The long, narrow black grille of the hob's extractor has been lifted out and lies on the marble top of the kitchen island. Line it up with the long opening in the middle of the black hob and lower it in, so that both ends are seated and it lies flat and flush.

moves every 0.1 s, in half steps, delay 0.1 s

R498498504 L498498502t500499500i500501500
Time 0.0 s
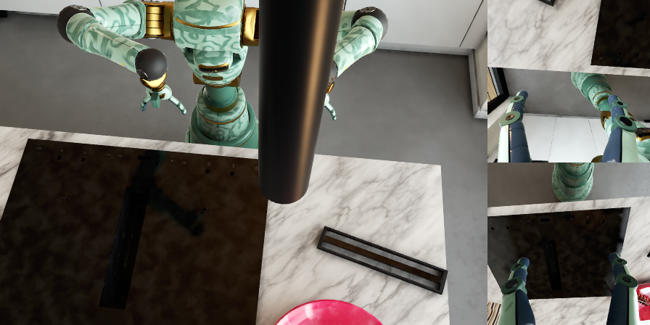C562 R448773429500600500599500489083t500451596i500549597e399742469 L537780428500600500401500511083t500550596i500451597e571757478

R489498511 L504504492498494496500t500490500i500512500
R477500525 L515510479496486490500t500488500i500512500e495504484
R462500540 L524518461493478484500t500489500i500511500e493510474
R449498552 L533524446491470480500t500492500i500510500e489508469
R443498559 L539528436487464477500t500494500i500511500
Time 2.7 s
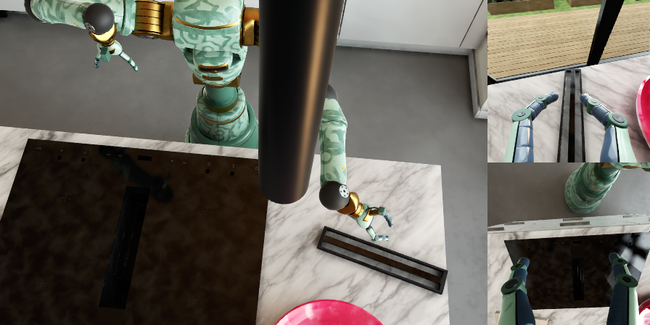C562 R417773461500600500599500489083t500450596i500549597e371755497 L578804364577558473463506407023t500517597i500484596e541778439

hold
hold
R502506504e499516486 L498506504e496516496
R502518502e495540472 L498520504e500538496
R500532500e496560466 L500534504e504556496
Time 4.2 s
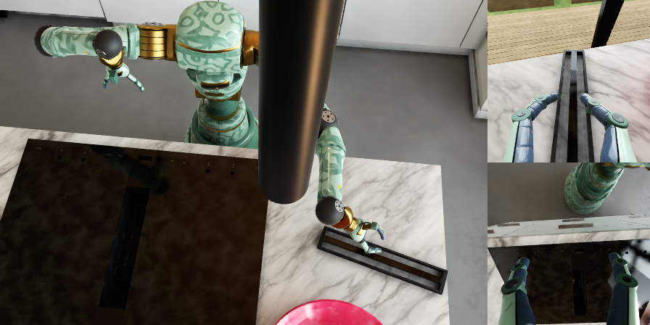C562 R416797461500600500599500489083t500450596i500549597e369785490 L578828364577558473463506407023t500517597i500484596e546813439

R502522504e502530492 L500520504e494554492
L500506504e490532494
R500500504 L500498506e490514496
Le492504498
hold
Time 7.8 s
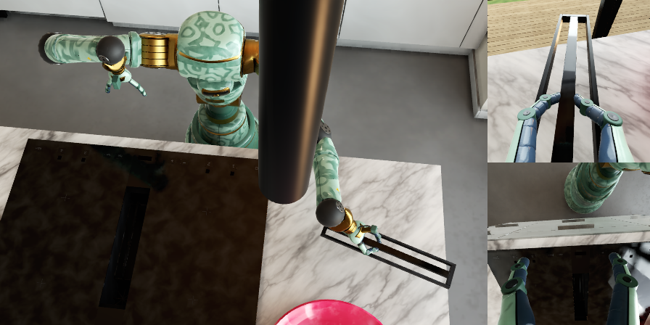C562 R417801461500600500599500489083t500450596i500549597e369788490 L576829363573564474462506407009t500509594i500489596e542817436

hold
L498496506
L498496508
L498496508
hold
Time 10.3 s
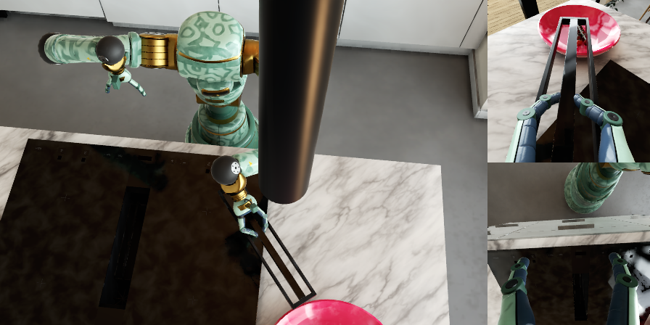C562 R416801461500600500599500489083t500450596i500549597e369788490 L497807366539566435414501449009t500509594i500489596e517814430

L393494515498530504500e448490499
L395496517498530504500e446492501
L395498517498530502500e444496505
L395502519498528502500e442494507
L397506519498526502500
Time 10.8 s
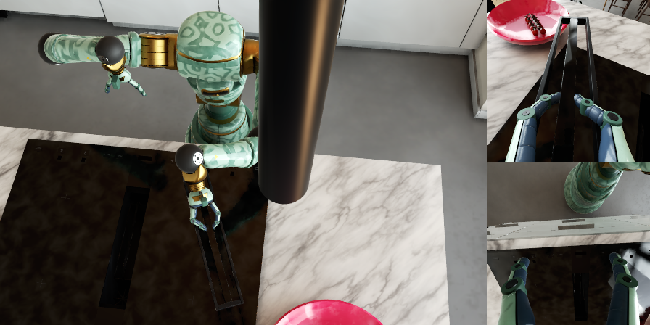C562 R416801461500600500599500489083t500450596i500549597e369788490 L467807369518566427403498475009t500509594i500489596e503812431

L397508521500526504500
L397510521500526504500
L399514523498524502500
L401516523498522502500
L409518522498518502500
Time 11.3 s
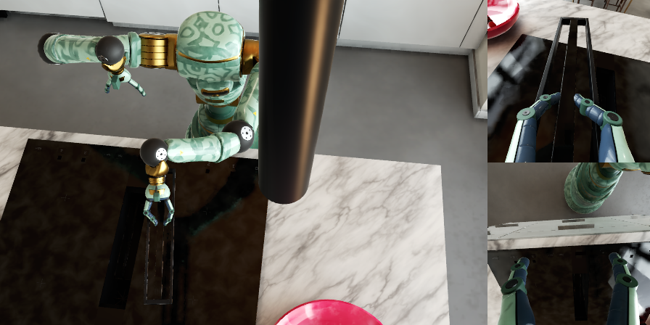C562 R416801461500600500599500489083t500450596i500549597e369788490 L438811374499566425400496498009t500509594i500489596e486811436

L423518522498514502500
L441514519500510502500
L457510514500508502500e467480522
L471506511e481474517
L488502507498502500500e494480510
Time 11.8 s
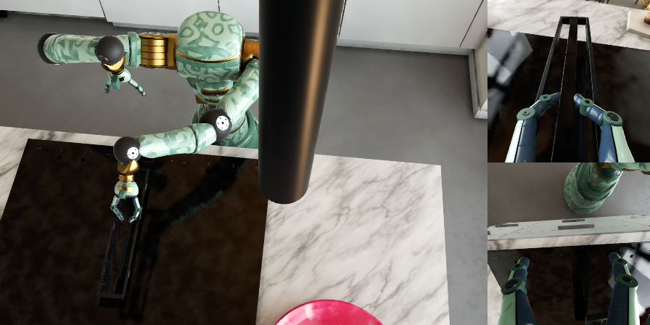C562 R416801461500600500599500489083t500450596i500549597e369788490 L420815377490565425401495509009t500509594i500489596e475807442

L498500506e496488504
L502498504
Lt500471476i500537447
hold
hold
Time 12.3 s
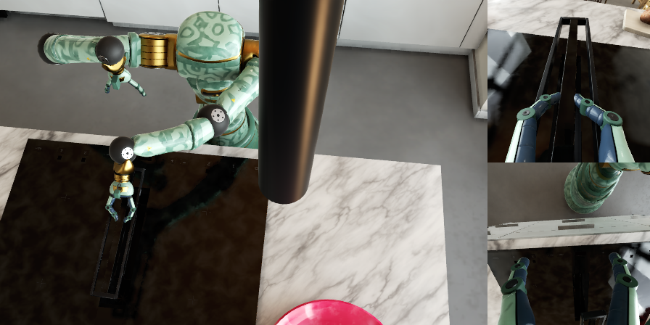C562 R416801461500600500599500489083t500450596i500549597e369788489 L418816378490565425401495509009t500509594i500489596e475805442

hold
L506496504
L510496502
hold
hold
hold
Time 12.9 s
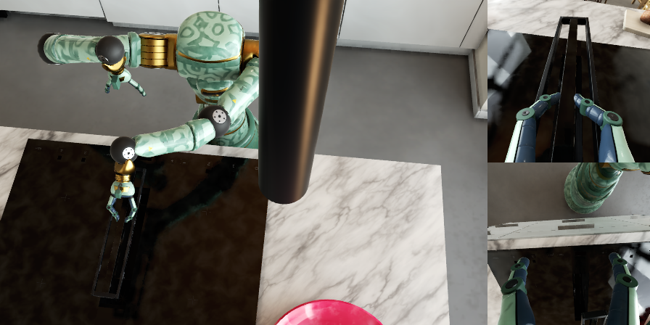C562 R416801461500600500599500489083t500450596i500549597e369788489 L419816378490565425401495510009t500509594i500489595e476806442

R502500502 L504500504
R502510502e498514496 L504510504e494522502
R502528500e498530494 L504528502e492544498
R502542500e498542494 L504542502e494556496
R504546500e496544496 L504546504500500500500e498558494
R504540502e498540498 L504538504e498550494
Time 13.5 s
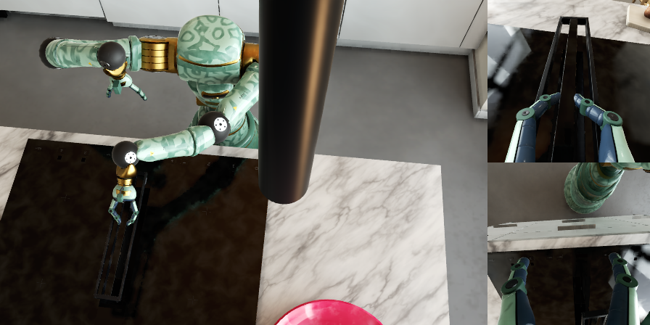C562 R416808461500600500599500489083t500450596i500549597e369796489 L419823377490565425401495509009t500509594i500489595e475817440

R502532504e500540496 L504530504e496544494
R502522506e500534494 L504518506e496536496
hold
hold
hold
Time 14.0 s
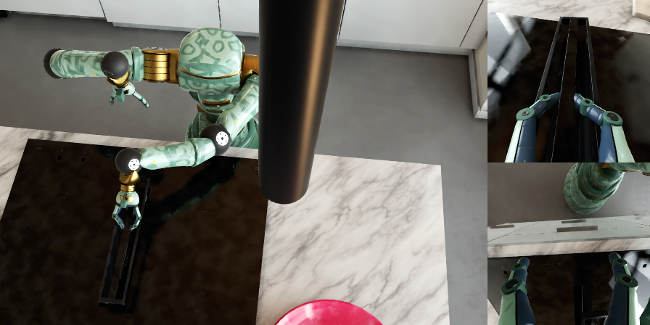C562 R416815461500600500599500489083t500450596i500549597e369802488 L419829378490565425401495509009t500509594i500489595e475824439

hold
hold
hold
L504496504
hold
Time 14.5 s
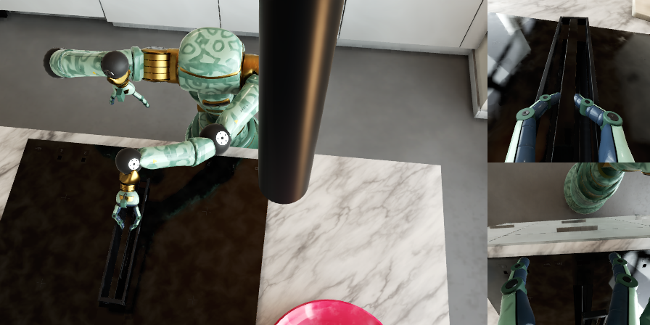C562 R416815461500600500599500489083t500450596i500549597e369802488 L419829378490566425401495509009t500509594i500489595e475824439

R504498502
hold
L500500504
L492516506496502498500e496500502
L488530507494502494500t500471477i500536446e496498502
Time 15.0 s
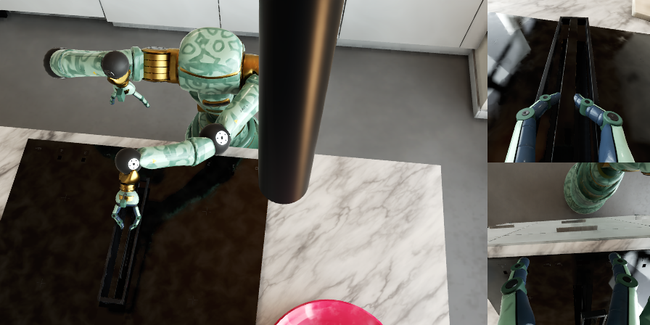C562 R416815461500600500599500489083t500450596i500549597e369802488 L418831378490565425401496510009t500509594i500489595e475825439

L492536506496500494500e494496502
L496536506498498494500e494494504
L500530504
L502522504500498498500
L502518504500498500500
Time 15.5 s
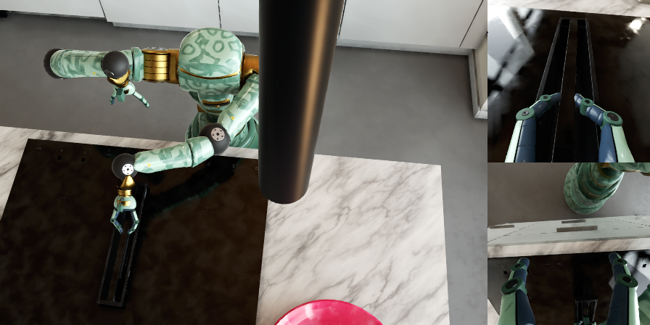C562 R416815461500600500599500489083t500450596i500549597e369802488 L416840378494564424400501509009t500509595i500489595e474825439

L502516504
L502514502
L504514502498500500500
L504514502496500500500
L504512502494500498500
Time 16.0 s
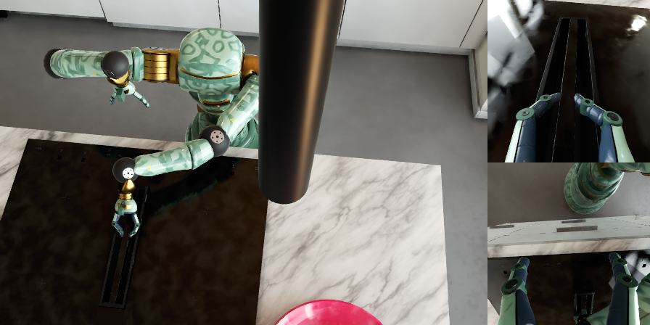C562 R416815461500600500599500489083t500450596i500549597e369802488 L416845378494564423400501509009t500509595i500489595e475828439

L504510502494500498500
L502510502494500498500
L502508504496500498500
L504506504498500498500
hold
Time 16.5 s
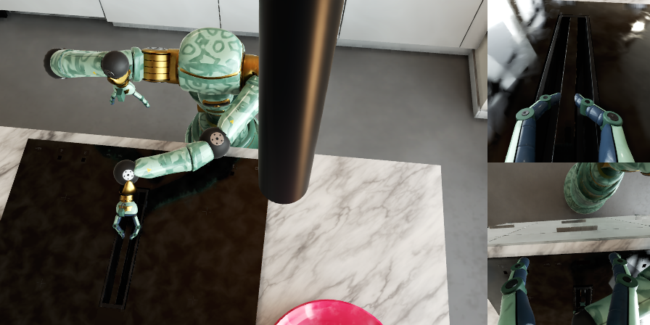C562 R416815461500600500599500489083t500450596i500549597e369802488 L416848378496561421400504508009t500509595i500489595e474830440

L504498502498500500500
hold
L504496504
hold
hold
L504498502t500477486i500535463
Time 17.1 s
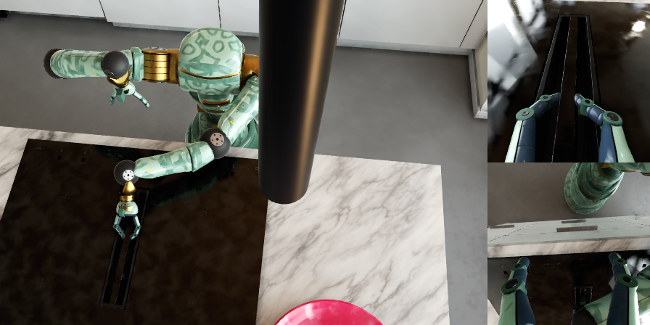C562 R416815461500600500599500489083t500450596i500549597e369802488 L416848378496560420400504508009t500509595i500489595e475830439

Lt500493497i500519490
L502498504498502502500t500501500i500499500
L502496504t500502500i500497500
L504496502500500500500
L504496502
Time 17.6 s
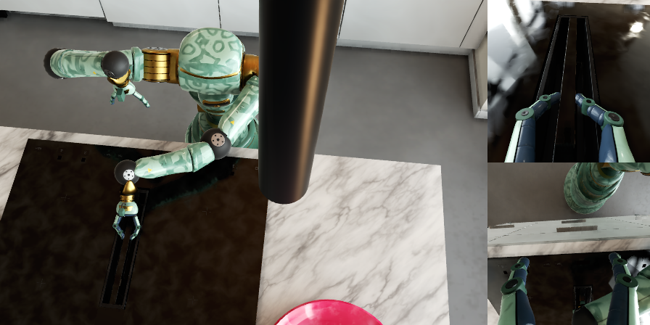C562 R416815461500600500599500489083t500450596i500549597e369802488 L416848378495560420400504509013t500511595i500487596e475830439

L504492502
L504484502
L504474506
L506462510t500506500i500495500e502476498
L515448513t500509501i500493501
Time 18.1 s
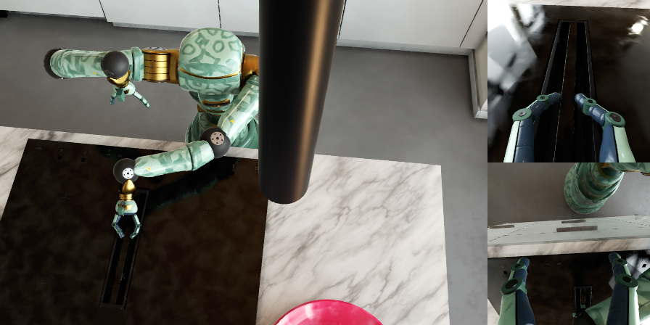C562 R416815461500600500599500489083t500450596i500549597e369802488 L416844379495560420400504509015t500512595i500486595e475827439

L527434517
L541426530t500510501i500490501
L550428539t500508500
L548442538t500506500
L538462532i500497500
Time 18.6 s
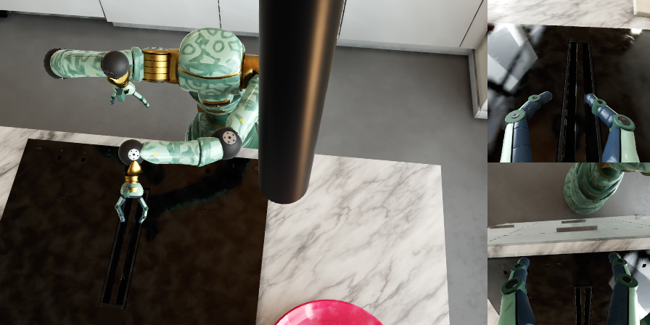C562 R416815461500600500599500489083t500450596i500549597e369802488 L425827385495560420400504509041t500526596i500474597e486822433

L523480519
hold
hold
hold
hold
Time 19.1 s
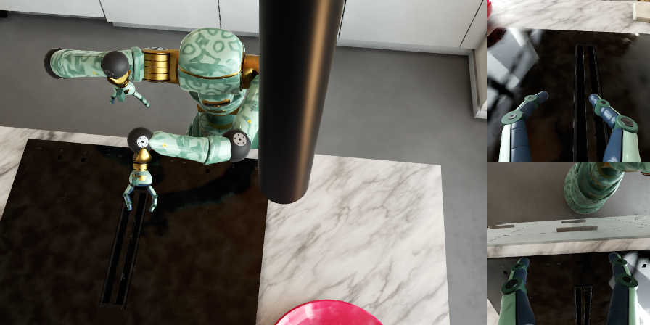C562 R416815461500600500599500489083t500450596i500549597e369802488 L428824388495560420400504509044t500528596i500473597e488821432

hold
L500498500
hold
hold
hold
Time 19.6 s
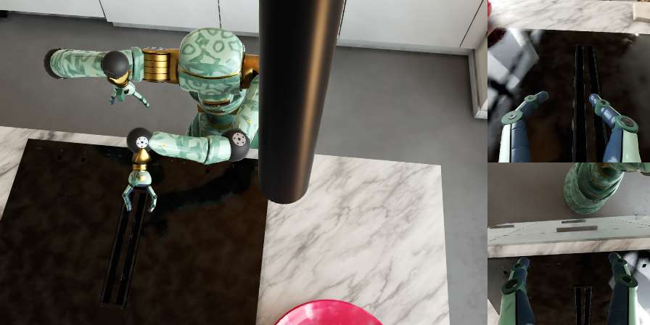C562 R416815461500600500599500489083t500450596i500549597e369802488 L428824388495560420400504509044t500528596i500473597e488821432

hold
hold
hold
hold
hold
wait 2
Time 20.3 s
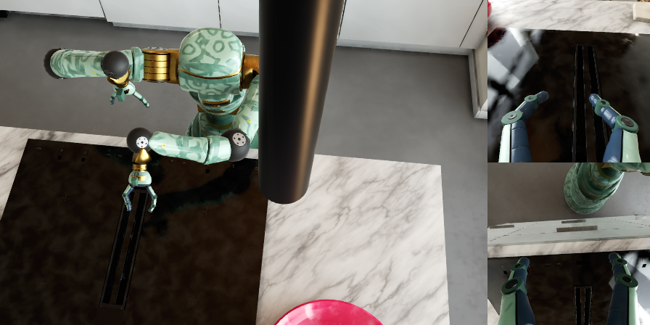C562 R416815461500600500599500489083t500450596i500549597e369802488 L428824388495560420400504509044t500528596i500473597e488821432

hold
hold
hold
hold
hold
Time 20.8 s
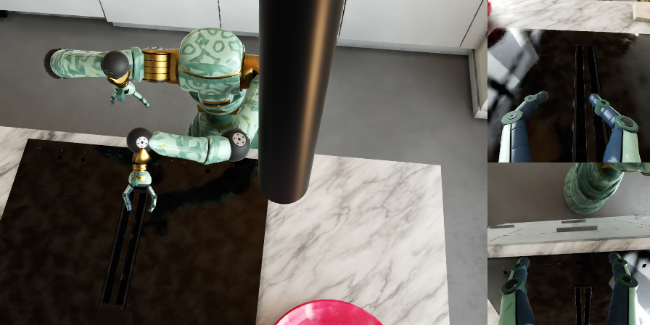C562 R416815461500600500599500489083t500450596i500549597e369802488 L428824388495560420400504509044t500528596i500473597e488821432

done
